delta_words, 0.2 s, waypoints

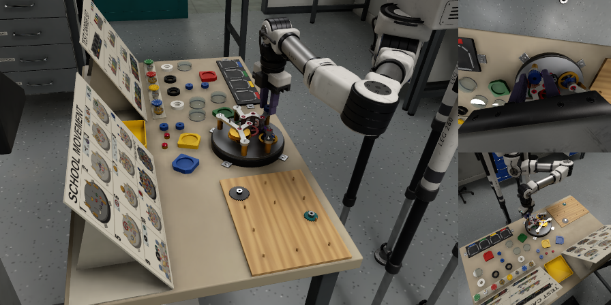R 137 614 1023, 0 100 0, 55 0 -84, 31. Base. Camera 702, 3 61 79, 100 -4 0

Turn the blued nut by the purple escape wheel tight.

R right 0 ccw 31 B500500500
